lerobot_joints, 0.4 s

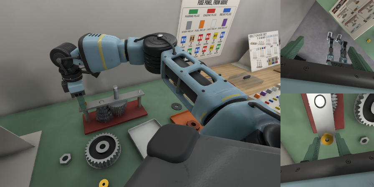R joints 128 35 -106 72 -78 85 -28, 609 -271 134, 1 -1 -100, -89 46 -1, 39. L joints 5 144 44 95 141 -94 37, 425 260 398, 0 0 -100, 0 -100 0, 110. Torso joints 428. Base. Head -54 36. Camera 154 -71 493, 48 -65 -58, -81 -59 0
{"right_j1.pos": 127.8, "right_j2.pos": 35.3, "right_j3.pos": -106.5, "right_j4.pos": 72.5, "right_j5.pos": -77.7, "right_j6.pos": 85.2, "right_j7.pos": -27.7, "right_grip.pos": 35, "left_j1.pos": 4.9, "left_j2.pos": 144.1, "left_j3.pos": 43.6, "left_j4.pos": 94.7, "left_j5.pos": 140.8, "left_j6.pos": -94.4, "left_j7.pos": 37.3, "left_grip.pos": 100, "t1.pos": 427.7, "forward.pos": 0.0, "left.pos": 0.0, "turn_left.pos": 0.0, "pan.pos": -53.7, "tilt.pos": 35.7}

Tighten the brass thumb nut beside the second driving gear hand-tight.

{"right_j1.pos": 125.9, "right_j2.pos": 35.8, "right_j3.pos": -103.5, "right_j4.pos": 72.6, "right_j5.pos": -79.7, "right_j6.pos": 86.3, "right_j7.pos": -78.6, "right_grip.pos": 35, "left_j1.pos": 4.7, "left_j2.pos": 144.1, "left_j3.pos": 43.5, "left_j4.pos": 94.9, "left_j5.pos": 140.8, "left_j6.pos": -94.2, "left_j7.pos": 37.3, "left_grip.pos": 100, "t1.pos": 428.8, "forward.pos": -0.1, "left.pos": -0.1, "turn_left.pos": 0.0, "pan.pos": -53.6, "tilt.pos": 35.7}
